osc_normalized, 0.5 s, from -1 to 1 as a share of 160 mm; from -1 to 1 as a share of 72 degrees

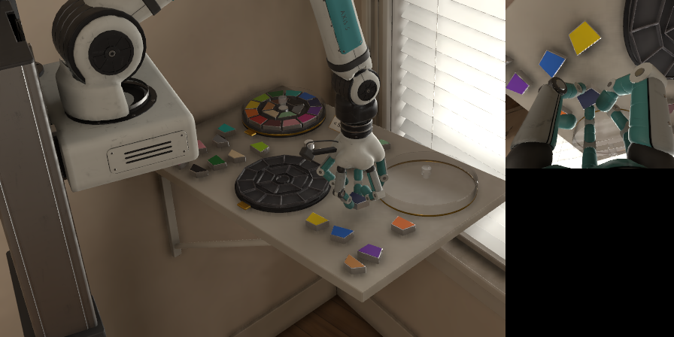R 513 42 46, 0 0 -100, 92 40 0, 29, tips 0 -24 146, 26 -9 108, 13 18 147, -13 18 147, -25 -9 108. Base. Camera -103 -1139 956, 27 80 -53, 93 -37 -8

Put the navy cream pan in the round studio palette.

[-0.036, 0.618, 0.094, 0.001, 0.003, -0.291, 0.82, 0.000, 0.000, 0.000, 0.000, 0.000, 0.000, 0.000, 0.000, 0.000, 0.000, 0.000, 0.000, 0.000, 0.000, 0.000, 0.000, 0.000, 0.000]
